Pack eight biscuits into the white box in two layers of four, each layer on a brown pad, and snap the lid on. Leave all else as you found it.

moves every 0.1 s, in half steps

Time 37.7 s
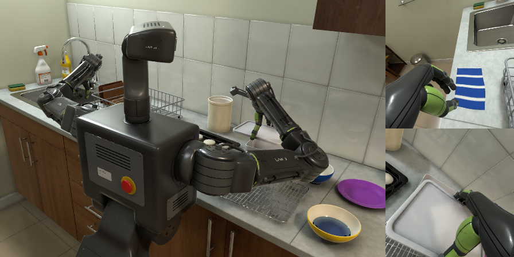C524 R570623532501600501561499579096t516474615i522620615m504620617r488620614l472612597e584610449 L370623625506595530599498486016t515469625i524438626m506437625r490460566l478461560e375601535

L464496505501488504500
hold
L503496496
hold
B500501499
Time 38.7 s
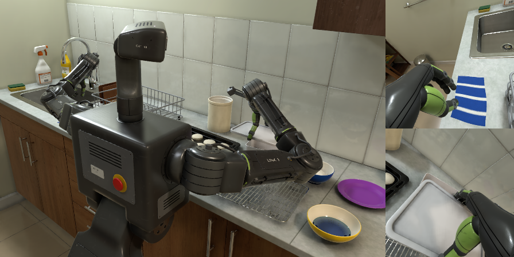C524 R566624530501600501564499576096t516474615i522620615m504620617r488620614l472612597e577610448 L365622632504595531599500488016t515469625i524437626m506437625r490460566l478461560e372602542

B492537476
B491541472
B490546469
Ri499493503m501493502r501493503 B489550467
B488553464
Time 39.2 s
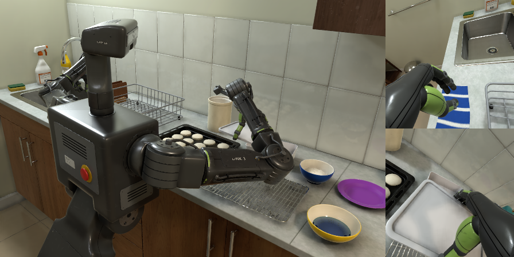C524 R554624529501600501572499569096t516474615i521620615m504620617r488619614l472612597e556610445 L365623652507595530597500477016t515469625i524437626m506437625r490460566l478461560e363602562

B488556462
B487559461
B487561460
B487561459
B488561459
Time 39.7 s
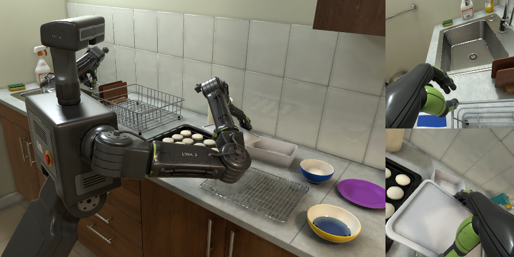C524 R537623529502600500582498558096t516474615i521620615m505620617r488619614l472612597e527610445 L368623678511595529593500463016t515469625i524437626m506437625r490460566l478461560e353602589

B488561460
B488560461
B488557462
B488554463
B489551465
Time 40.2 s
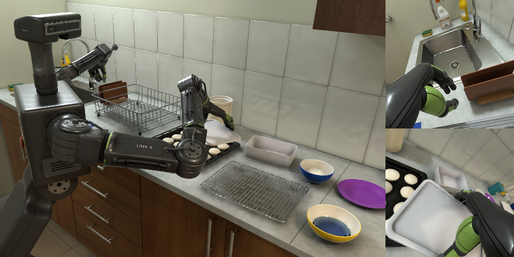C524 R521623531502600500589499545096t516474615i521620615m505620617r488619614l472612597e498610450 L376623704515595526586500450016t515469625i524437626m506437625r490460566l478461560e348602618

B490548468
B490543472
B491538475
B492533478
B494527481
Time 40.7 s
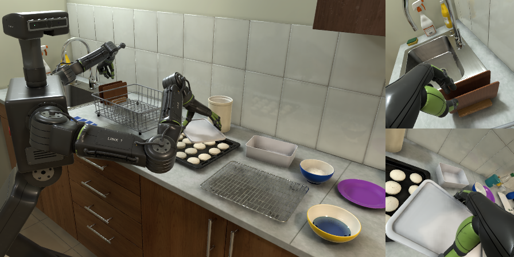C524 R509623534502600500594499535096t516474615i521620615m505620617r488619614l472612597e478610455 L383623721518595525581500441016t515469625i524437626m506437625r490460566l478461560e346602639

Ri501492503m500494502 B495521486
B497515490
B498509494
hold
hold
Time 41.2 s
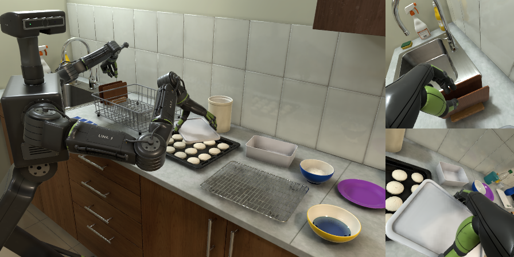C524 R506624535502600500595499532096t516474615i522620615m504620617r488619614l472612597e472610458 L387623727519595524579500438016t515469625i524437626m506437625r490460566l478461560e347602645

hold
hold
hold
L496522507498502498500
R498498498 L497542514497504495500
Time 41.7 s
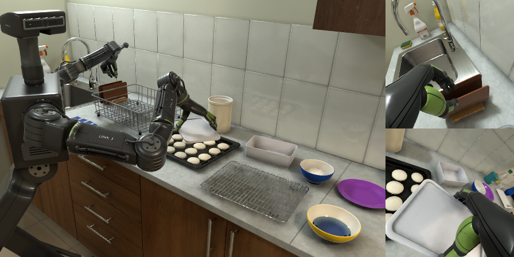C524 R506623535502600500595499532096t516474615i522620615m504620617r488619614l472612597e472610458 L387625727520595524578499438016t515469625i524437626m506437625r490460566l478461560e346602645

L496548511497504493500
L499544506497502495500
L498534502
L501524496
L501516494
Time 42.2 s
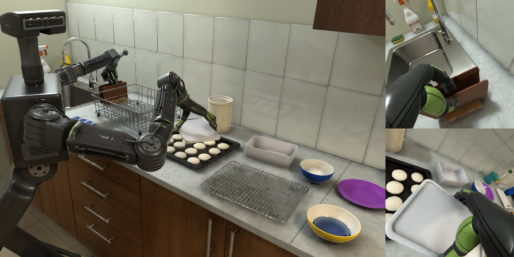C524 R506624535502600500595499532096t516474615i522620615m504620617r488619614l472612597e472610458 L387636729523595521577496436016t515469625i524437626m506437625r490460566l478461560e345604645

L501508496
L499502496
hold
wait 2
L498496498
Lt500494500i500506500m500505500
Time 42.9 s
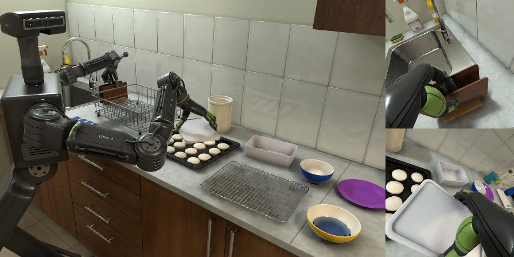C524 R506624535502600500595499532096t516474615i522620615m504620617r488619614l472612597e472610458 L387638729523595521577496436016t515469625i524438626m506437625r490460566l478461560e345605645

hold
Lt500494500i500507500m500505500
Lt500495500i500507500m500505500
Lt500495500i500506500m500505500
Ri500492504 Lt500495500m500505500
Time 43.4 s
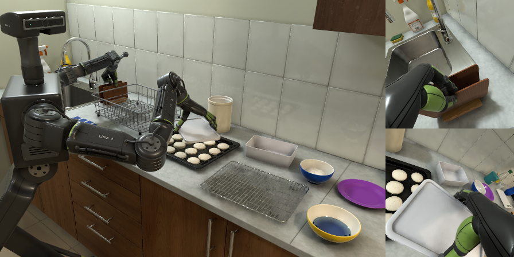C524 R506624535502600500595499532096t516474615i522620615m504620617r488619614l472612597e472610458 L387638729523595521577496436001t515462625i525446627m506445626r490460566l478461560e345605645

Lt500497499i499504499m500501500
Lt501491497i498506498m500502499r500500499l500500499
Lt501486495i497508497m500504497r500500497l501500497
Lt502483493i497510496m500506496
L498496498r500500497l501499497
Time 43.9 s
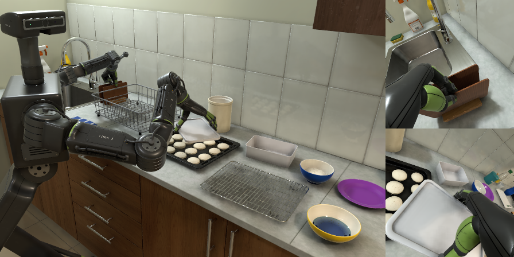C524 R506624535502600500595499532096t516474615i522620615m504620617r488619614l472612597e472610458 L387638729523595521577496436000t515460625i524447626m506447625r490460564l479461557e345605645

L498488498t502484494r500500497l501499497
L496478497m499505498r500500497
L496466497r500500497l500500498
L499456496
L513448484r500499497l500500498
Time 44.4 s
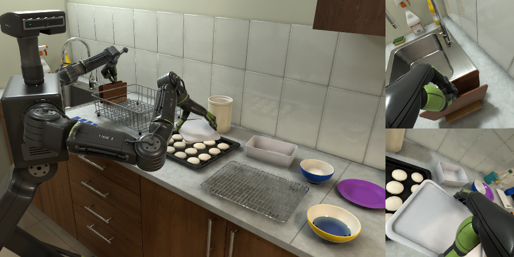C524 R506623535502600500595499532096t516474615i522620615m504620617r488619614l472612597e472610458 L387630729523595521577496436000t515456623i523450625m506448624r490460560l479460554e346603645

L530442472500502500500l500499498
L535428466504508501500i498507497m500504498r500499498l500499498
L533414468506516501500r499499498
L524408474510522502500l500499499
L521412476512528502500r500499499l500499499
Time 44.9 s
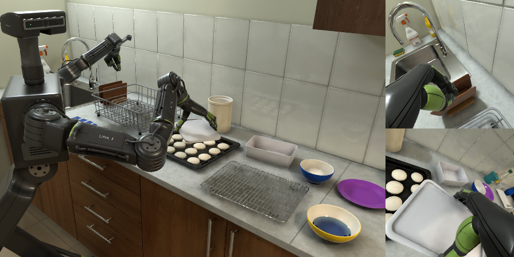C524 R506624535501600500595499532096t516474615i522620615m504620617r488619614l472612597e472610458 L396609722525594523568500427000t515456623i524450625m506448624r490459556l478459551e350600646

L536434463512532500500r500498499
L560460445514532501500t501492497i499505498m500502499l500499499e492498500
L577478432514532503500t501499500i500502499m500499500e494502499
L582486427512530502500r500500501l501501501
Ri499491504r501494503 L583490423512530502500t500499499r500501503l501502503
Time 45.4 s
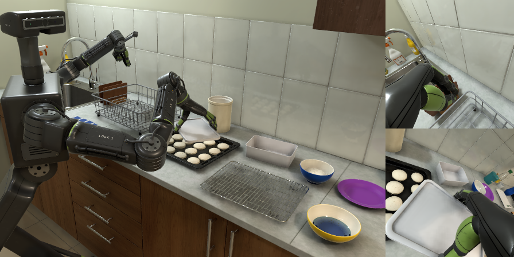C524 R506624535502600500595499532096t516474615i522620615m504620617r488620614l472612597e472610458 L414601706530592527544512411000t515457624i524449625m506447624r490457556l478458551e349600645

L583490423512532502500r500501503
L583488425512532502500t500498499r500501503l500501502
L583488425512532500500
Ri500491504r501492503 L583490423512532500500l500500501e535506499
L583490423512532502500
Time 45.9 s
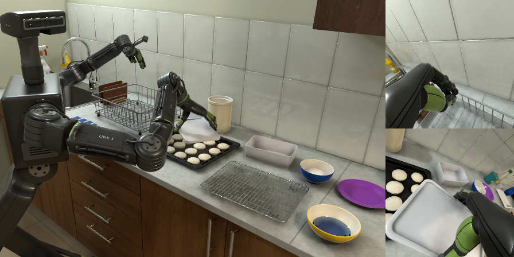C524 R506624535502600500595499532096t516474615i521620615m504620617r488619615l472612597e472610458 L437598686536589528516524404000t515457623i524450625m506447624r490459560l478460554e357602645

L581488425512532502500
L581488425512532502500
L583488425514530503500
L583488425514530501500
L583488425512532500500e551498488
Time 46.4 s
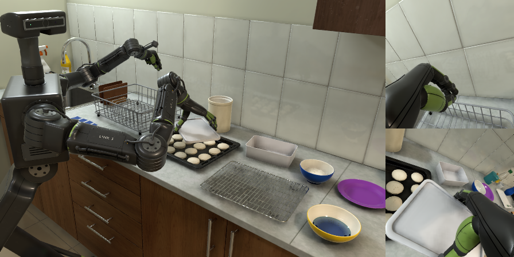C524 R506624535502600500595499532096t516474615i521620615m504620617r488619615l472612597e472610458 L460596667542587528487536408000t515457623i524450625m506447624r490459560l478460554e371604643

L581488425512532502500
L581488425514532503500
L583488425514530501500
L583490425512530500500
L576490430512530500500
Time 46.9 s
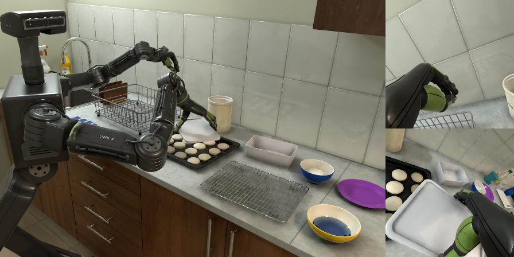C524 R506624535502600500595499532096t516474615i521620615m504620617r488619615l472612597e472610458 L484593647547585525461546420000t515457623i524450625m506447624r490459560l478460554e387604638

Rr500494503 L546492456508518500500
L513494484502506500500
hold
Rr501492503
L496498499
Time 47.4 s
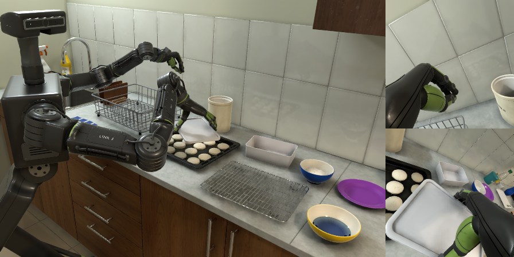C524 R506623535502600500595499532096t516474615i521620615m504620617r488619615l472612597e472610458 L488592644548584524456547423000t515457623i524450625m506447624r490459560l478460554e391604636

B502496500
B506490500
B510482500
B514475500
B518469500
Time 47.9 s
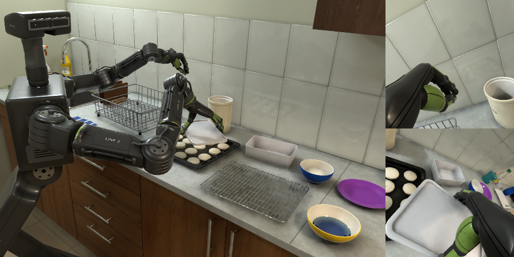C524 R514623529502600500595499532096t516474615i521620615m504620617r488619615l472612597e479610453 L495593638548584524456547423000t515457623i524450625m506447624r490459560l478460554e397604631

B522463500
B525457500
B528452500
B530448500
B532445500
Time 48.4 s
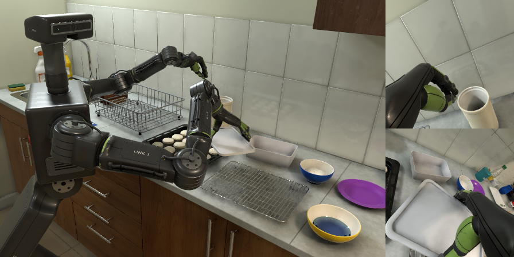C524 R537624510502600500595499532096t516474615i521620615m504620617r488619615l472612597e500610436 L518593620548584524456547423000t515457623i524450625m506447624r490459560l478460554e419604614

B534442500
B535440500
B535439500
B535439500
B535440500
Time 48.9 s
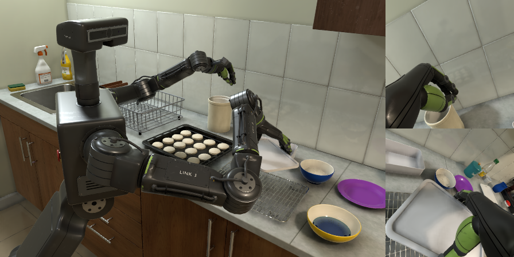C524 R567624487501600500595499532096t516474615i521620615m504620617r488619615l472612597e530610413 L549593596548584524456547423000t515457623i524450625m506447624r490459560l478460554e448604591

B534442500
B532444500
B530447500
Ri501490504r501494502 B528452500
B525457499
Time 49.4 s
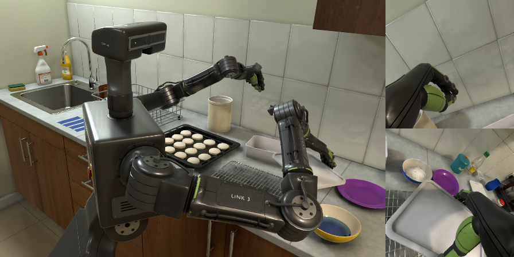C524 R593624466501600500595499532096t516474615i522619615m504620617r489619615l472612597e557610391 L575592575548584524456547423000t515457623i524450625m506447624r490459560l478460554e475604570

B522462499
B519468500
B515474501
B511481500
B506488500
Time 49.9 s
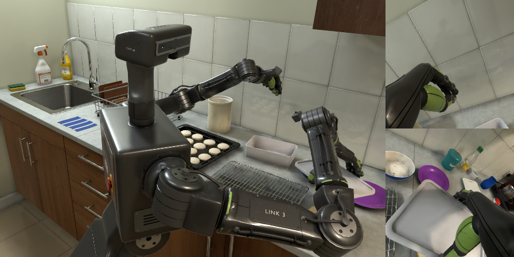C524 R607624455501600500595499532096t516474615i522619615m505620617r489619615l472612597e572610379 L589592564548584524456547424000t515457623i524450625m506447624r490459560l478460554e490604558

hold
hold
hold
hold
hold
